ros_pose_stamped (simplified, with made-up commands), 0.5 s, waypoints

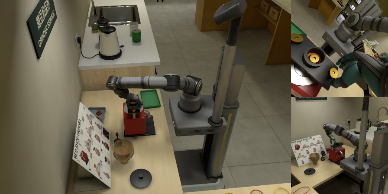R 413 72 231, 0 0 -100, -100 2 0, 41, tips 12 12 105, 20 66 106, 6 66 105. Base. Camera 433 1270 1252, -6 -78 -62, -100 8 -1
pose: {position: {x: 0.4134, y: 0.0724, z: 0.2307}, orientation: {x: 0.699, y: -0.715, z: 0.002, w: 0.000}}
gripper: {position: 0.0415}
thumb: {thumb_x: 0.0124, thumb_y: 0.0119, thumb_z: 0.1046}
index: {index_x: 0.0204, index_y: 0.0661, index_z: 0.1057}
middle: {middle_x: 0.0058, middle_y: 0.0658, middle_z: 0.1050}
base: {forward: 0.0000, left: 0.0000, turn_left: 0.000}

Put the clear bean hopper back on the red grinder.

pose: {position: {x: 0.4136, y: 0.0720, z: 0.2410}, orientation: {x: 0.700, y: -0.715, z: 0.002, w: 0.000}}
gripper: {position: 0.0427}
thumb: {thumb_x: 0.0123, thumb_y: 0.0115, thumb_z: 0.1045}
index: {index_x: 0.0204, index_y: 0.0669, index_z: 0.1057}
middle: {middle_x: 0.0057, middle_y: 0.0665, middle_z: 0.1050}
base: {forward: 0.0002, left: -0.0001, turn_left: 0.000}
